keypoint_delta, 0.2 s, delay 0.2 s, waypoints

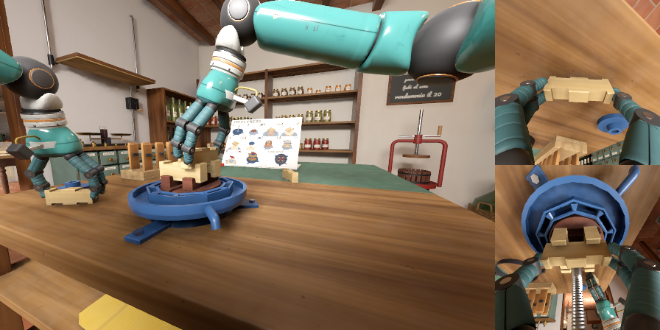R -90 24 361, -35 93 13, -36 -1 -93, 91, tips 0 -57 145, 12 52 147, -12 52 146. L -404 118 407, -2 97 23, -99 0 -11, 91, tips 0 56 146, 12 -52 147, -12 -52 147. Base. Head -14 8. Camera 149, 0 14 99, 100 0 0

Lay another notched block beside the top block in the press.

R500498500503501509496501491t500494500i500505500m500505500 L513472499525499514490500485t500482500i500514500m500515500 B500500500
